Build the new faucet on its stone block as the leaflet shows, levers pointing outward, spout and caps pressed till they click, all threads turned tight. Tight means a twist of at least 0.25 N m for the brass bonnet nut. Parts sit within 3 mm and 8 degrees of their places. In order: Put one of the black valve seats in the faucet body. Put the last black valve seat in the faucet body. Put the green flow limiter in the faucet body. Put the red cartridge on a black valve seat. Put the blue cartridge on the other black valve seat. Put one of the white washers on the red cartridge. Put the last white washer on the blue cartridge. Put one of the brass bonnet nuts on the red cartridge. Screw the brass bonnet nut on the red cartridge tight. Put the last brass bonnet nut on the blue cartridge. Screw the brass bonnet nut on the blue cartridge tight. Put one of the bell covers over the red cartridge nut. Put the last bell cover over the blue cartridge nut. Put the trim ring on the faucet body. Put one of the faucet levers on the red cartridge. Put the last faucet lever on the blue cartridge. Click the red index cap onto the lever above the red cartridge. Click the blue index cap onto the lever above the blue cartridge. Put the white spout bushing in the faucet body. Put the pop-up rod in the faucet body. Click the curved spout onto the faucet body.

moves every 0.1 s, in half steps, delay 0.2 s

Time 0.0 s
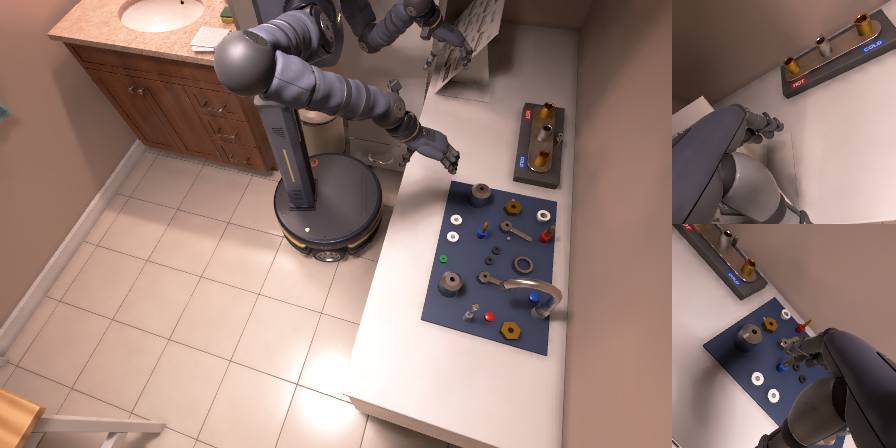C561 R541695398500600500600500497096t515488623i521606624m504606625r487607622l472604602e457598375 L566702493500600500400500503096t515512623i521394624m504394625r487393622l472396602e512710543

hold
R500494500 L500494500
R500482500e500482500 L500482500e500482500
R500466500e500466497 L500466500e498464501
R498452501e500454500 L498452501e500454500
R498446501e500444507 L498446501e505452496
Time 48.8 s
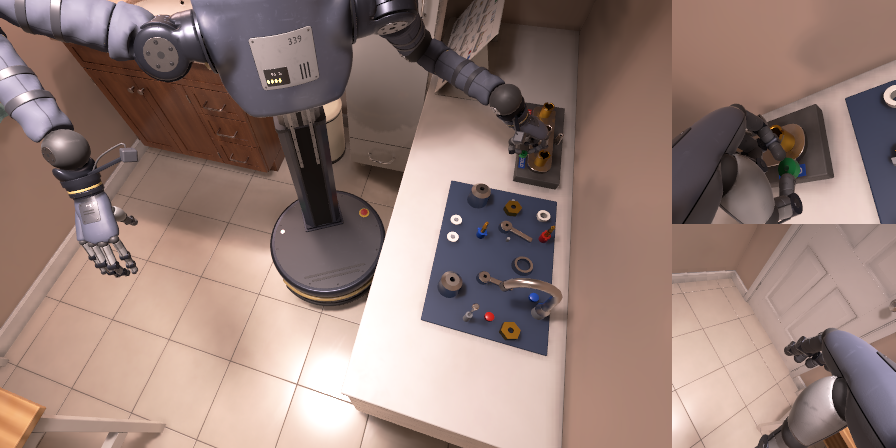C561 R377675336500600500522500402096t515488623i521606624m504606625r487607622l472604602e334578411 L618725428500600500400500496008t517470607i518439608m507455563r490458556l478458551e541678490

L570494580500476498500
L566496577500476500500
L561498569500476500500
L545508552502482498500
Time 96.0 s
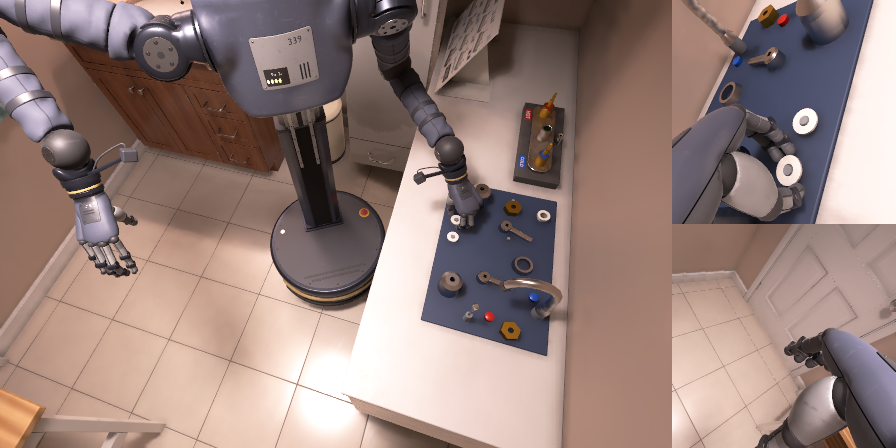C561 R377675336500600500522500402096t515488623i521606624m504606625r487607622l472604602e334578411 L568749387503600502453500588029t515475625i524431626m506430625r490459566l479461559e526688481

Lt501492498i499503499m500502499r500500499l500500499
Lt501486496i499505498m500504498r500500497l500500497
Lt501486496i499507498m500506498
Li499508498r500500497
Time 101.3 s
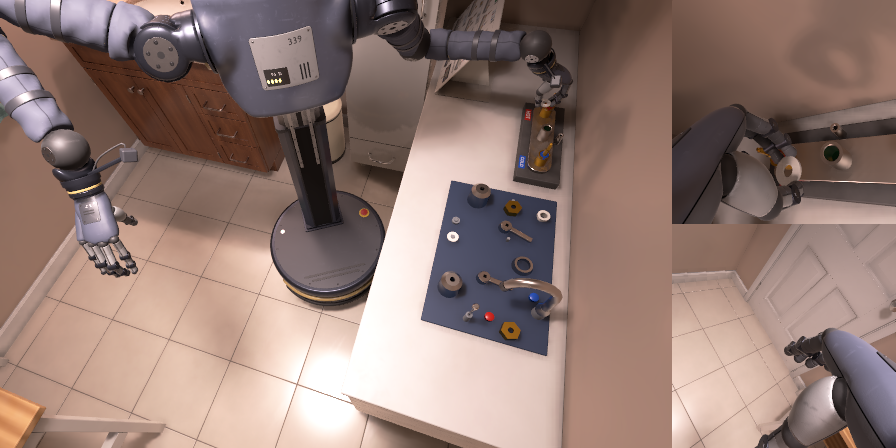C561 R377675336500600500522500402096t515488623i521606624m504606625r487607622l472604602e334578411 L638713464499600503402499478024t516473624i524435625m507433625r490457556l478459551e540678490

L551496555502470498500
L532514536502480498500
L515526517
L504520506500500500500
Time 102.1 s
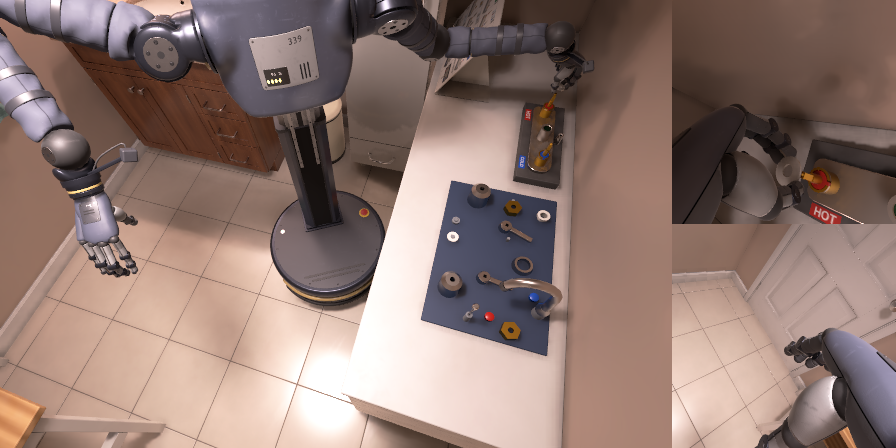C561 R377675336500600500522500402096t515488623i521606624m504606625r487607622l472604602e334578411 L651715479498600503411499455024t516473624i524435625m507433625r490457556l478459551e552676485

L498526500
L498522500
L498512500
hold
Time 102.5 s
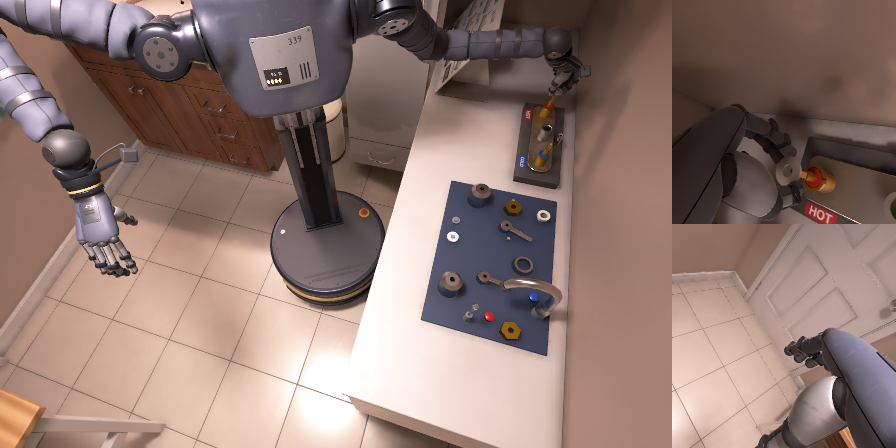C561 R377675336500600500522500402096t515488623i521606624m504606625r487607622l472604602e334578411 L651719479498600503411499455024t516473624i524435625m507433625r490457556l478459551e551677485

hold
L502502502
L504504502
L504506500
L502506500
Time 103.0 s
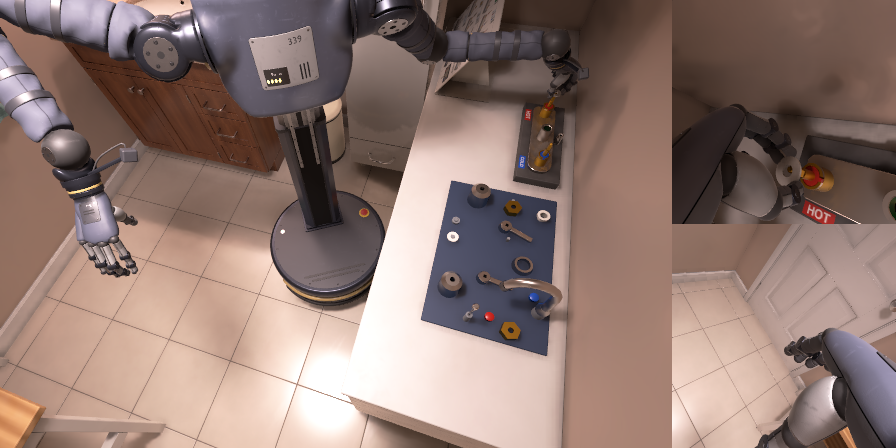C561 R377675336500600500522500402096t515488623i521606624m504606625r487607622l472604602e334578411 L650721479498600503411499455024t516473624i524435625m507433625r490457556l478459551e551677484

L500508500
L498506500
L498506500
L500504500
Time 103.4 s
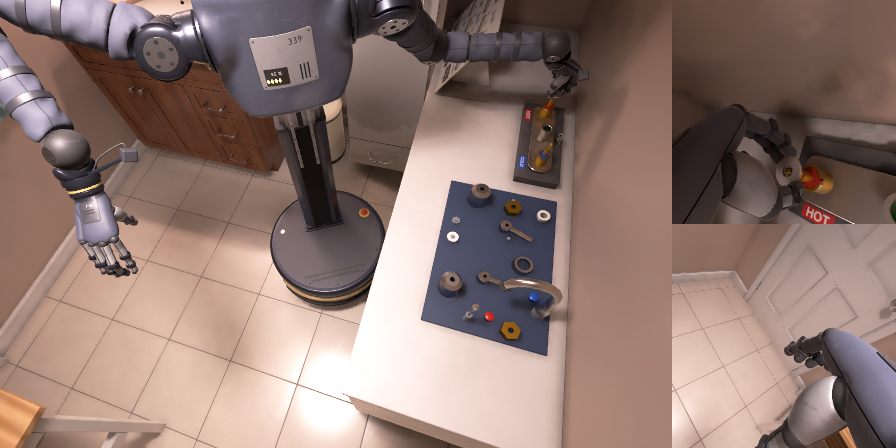C561 R377675336500600500522500402096t515488623i521606624m504606625r487607622l472604602e334578411 L651722479498600503411499455024t516473624i524435625m507433625r490457556l478459551e551677484

hold
hold
hold
L500506500
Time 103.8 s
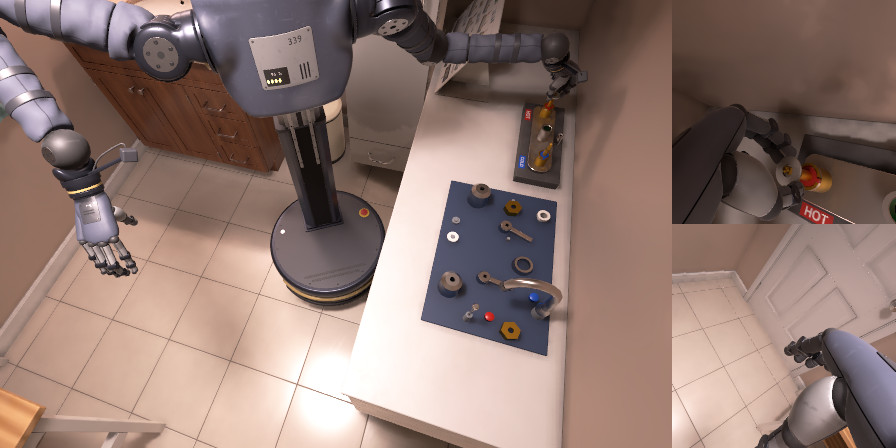C561 R377675336500600500522500402096t515488623i521606624m504606625r487607622l472604602e334578411 L651723479498600503411499455024t516473624i524435625m507433625r490457556l478459551e551678484

L500514500
L498520500
L500522500
L500524500
L500526500
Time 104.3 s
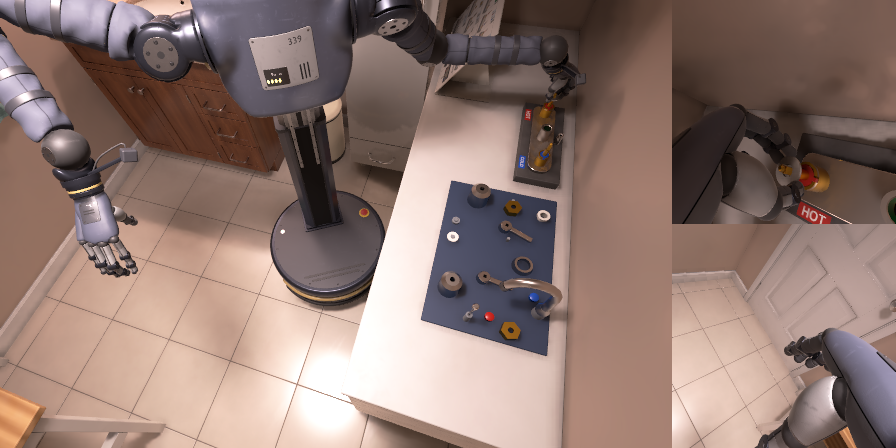C561 R377675336500600500522500402096t515488623i521606624m504606625r487607622l472604602e334578411 L651725479498600503411499455024t516473624i524435625m507433625r490457556l478459551e550678483

L498526500
L500522500t501490498i499504499m499505498
L500514502t500497500i500502500m500502500
Lt500501500i500499500m500499500
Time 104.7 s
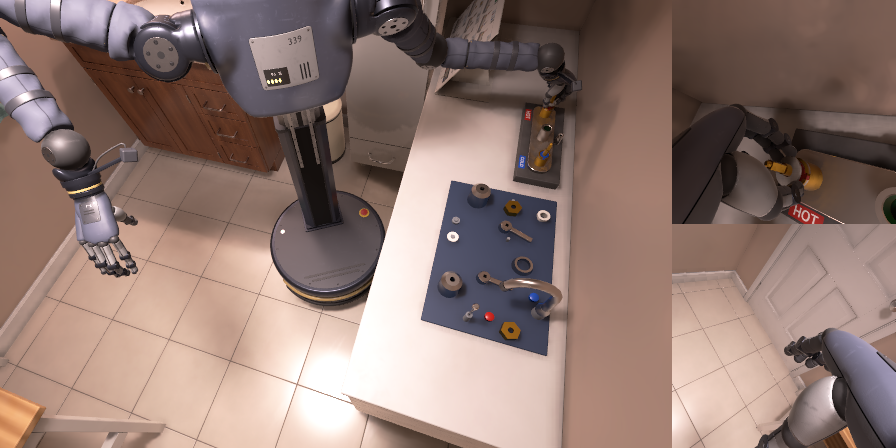C561 R377675336500600500522500402096t515488623i521606624m504606625r487607622l472604602e334578411 L651731479498600503411499455024t516473624i524435625m507433625r490457556l478459551e550680481

L498500500t500502500i500498500m501498500
Lt500503500i500497500m500496500
Lt500504500i500496500m500496500
Li500494500m500496500r500502503l500501502
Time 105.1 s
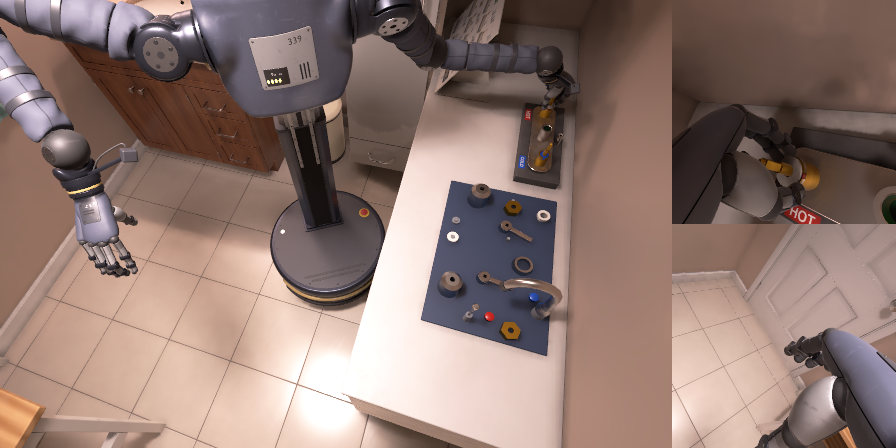C561 R377675336500600500522500402096t515488623i521606624m504606625r487607622l472604602e334578411 L651732479498600503411499455028t515475625i524433626m507431625r490457556l478459551e550680481

Li500496500m500498500r500503504l500502505
Lr500502506l500501504
hold
Ll501500502
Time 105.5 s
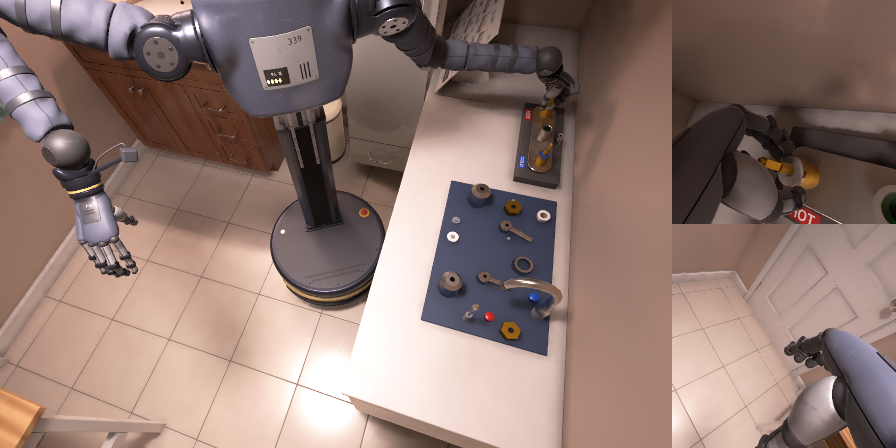C561 R377675336500600500522500402096t515488623i521606624m504606625r487607622l472604602e334578411 L651733479498600503411499455037t515479625i524427626m507427625r490459559l478460553e550680481

Lr500500502
Lr500500502l500500502
Lr500500502l500500502
Lr500500502
L500498500
L500484500l501500501
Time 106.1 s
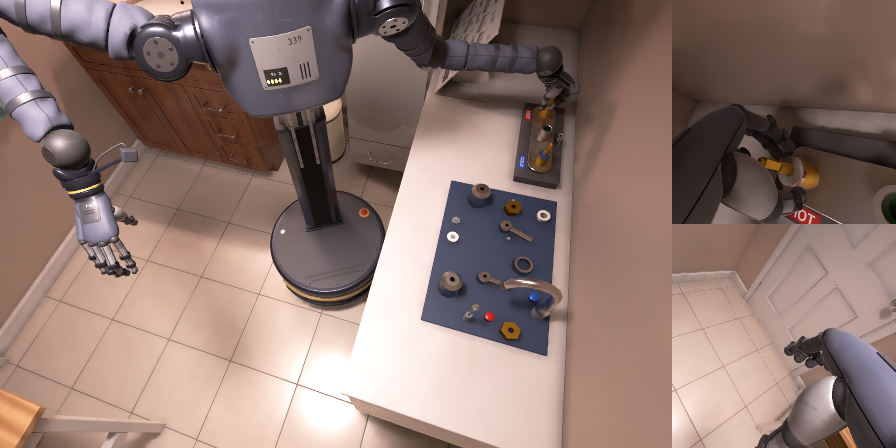C561 R377675336500600500522500402096t515488623i521606624m504606625r487607622l472604602e334578411 L651733479498600503411499455037t515479625i524427626m507427625r490460565l478460558e550680481

L500462498t500503500i500497500m500497500e501490516
L494434494l500501501e501486522
L487412485e499486520
L474410469e493490514
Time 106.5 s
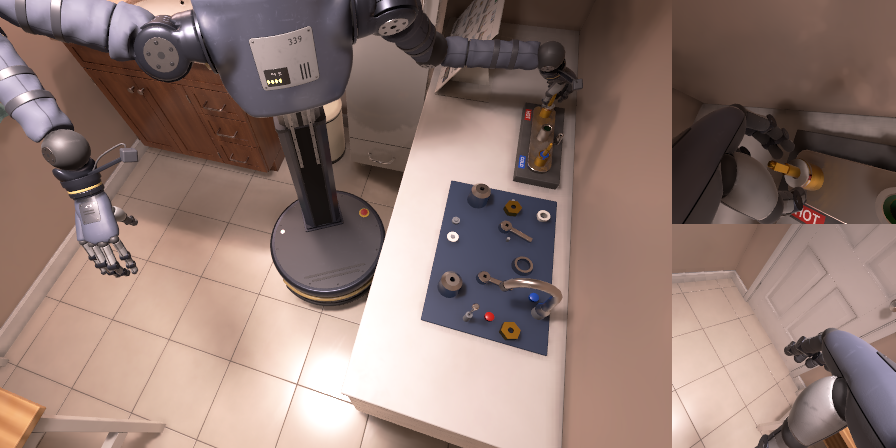C561 R377675336500600500522500402096t515488623i521606624m504606625r487607622l472604602e334578411 L650727479498600503411500455040t515480625i524425626m507425625r490460566l479460559e550679482

L460422452500502500500e490498509
L447446435500512500500e478506509
L438470425500522502500e470510509
L434490421500524502500e466512504
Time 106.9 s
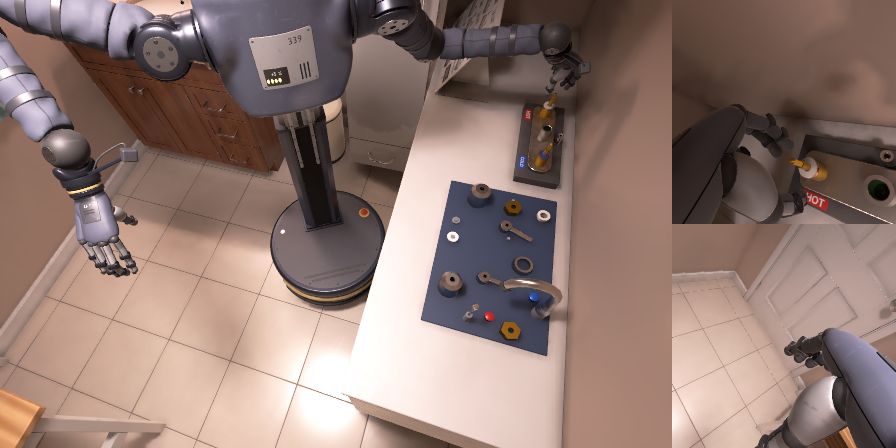C561 R377675336500600500522500402096t515488623i521606624m504606625r487607622l472604602e334578411 L644709471499600503410500456043t515482625i524424626m507424625r490460566l478461560e548677486

L432502417500522500500
L430508414500520500500
L432508415500518502500
L432508415500518502500
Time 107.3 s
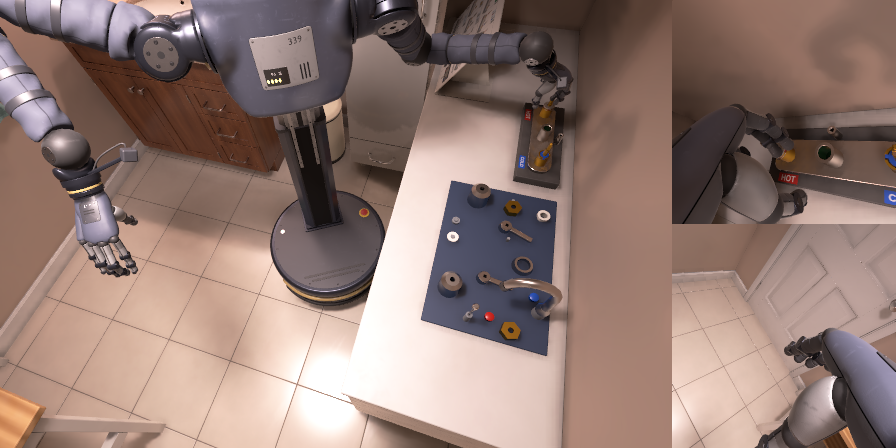C561 R377675336500600500522500402096t515488623i521606624m504606625r487607622l472604602e334578411 L630707453500600504404501472043t515482625i524424626m507424625r490460566l478461560e541680487

L432508417498518500500e478514491
L432508417498518500500e483512489
L432508417500518502500
L430508416500518502500
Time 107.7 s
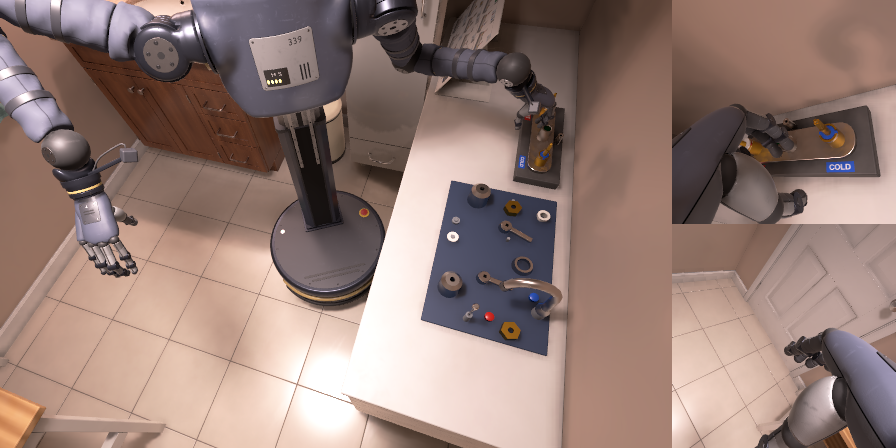C561 R377675336500600500522500402096t515488623i521606624m504606625r487607622l472604602e334578411 L615709435500600504401501485043t515482625i524424626m507424625r490460566l478461560e535684484

L432508417500518502500
L432506415498518500500
L432506415498518500500e497516470
L432508417500518502500e502516466
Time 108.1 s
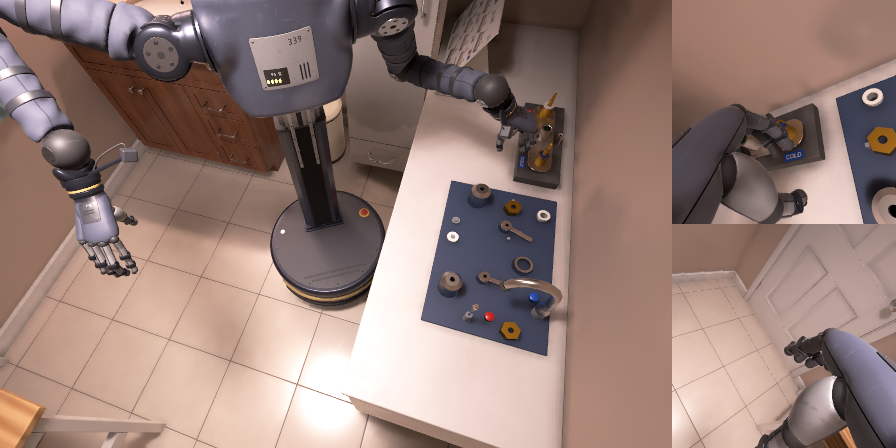C561 R377675336500600500522500402096t515488623i521606624m504606625r487607622l472604602e334578411 L600710417500600504400500498043t515482625i524424626m507424625r490460566l478461560e533687480

L432508417500518502500e502518460
L432508417500518500500e500520456
L432508417500518500500e498520454
L434514421500522500500e498514460
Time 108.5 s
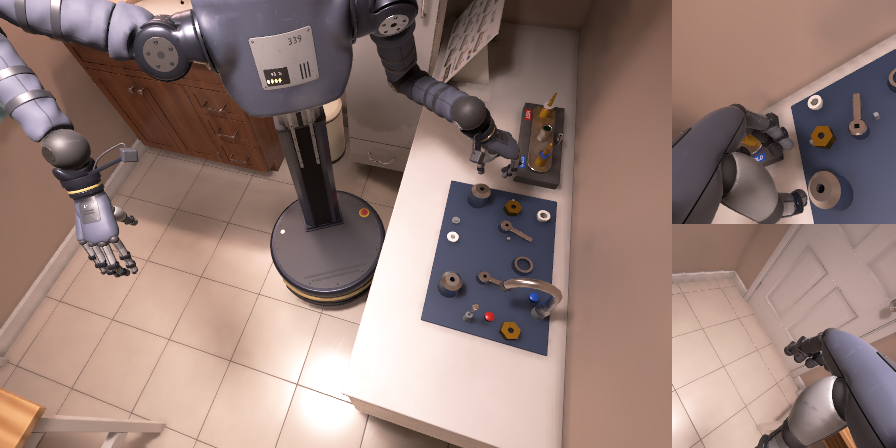C561 R377675336500600500522500402096t515488623i521606624m504606625r487607622l472604602e334578411 L585712399501600504401500511043t515482625i524424626m507424625r490460566l478461560e532691472

L440524427500526502500e497510470
L449536439500520502500e489512473
L459546448e485512475
L468558458498502500500e493506486
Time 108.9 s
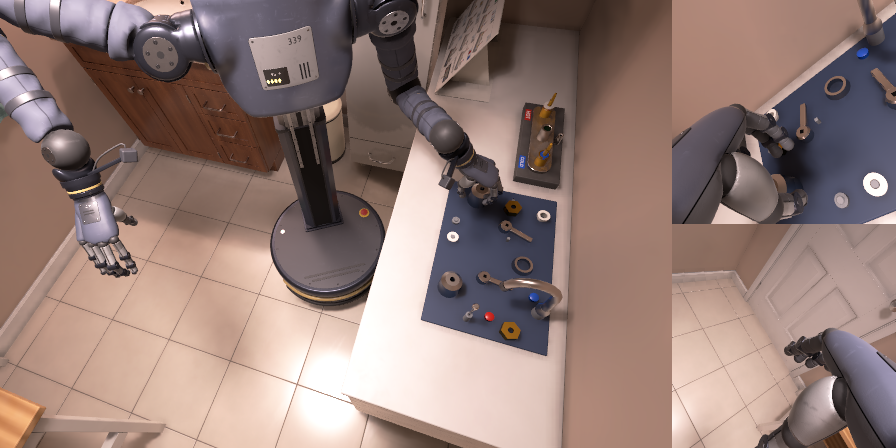C561 R377675336500600500522500402096t515488623i521606624m504606625r487607622l472604602e334578411 L571716382501600504404500528043t515482625i524424626m507424625r490460566l478461560e532694463

L476568469e506500496
L483576481e506500502
L491576490e496500502
L496562496
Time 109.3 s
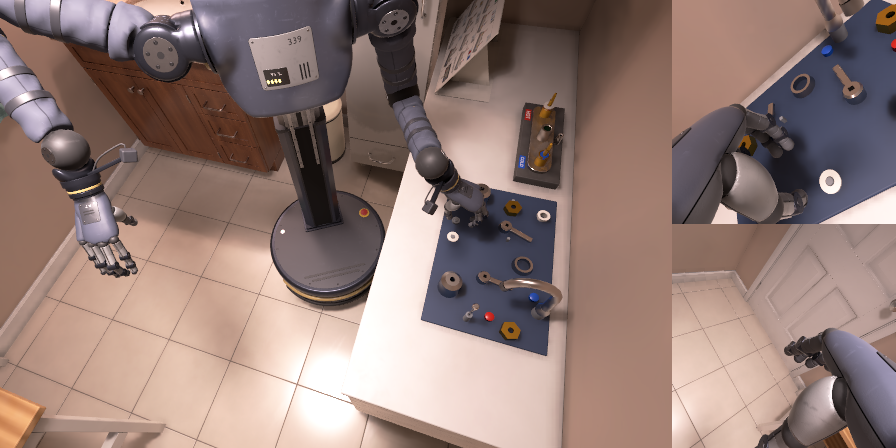C561 R377675336500600500522500402096t515488623i521606624m504606625r487607622l472604602e334578411 L564729374502600504405501530043t515482625i524424626m507424625r490460566l478461560e531696459

L498544498
L498524500
hold
hold
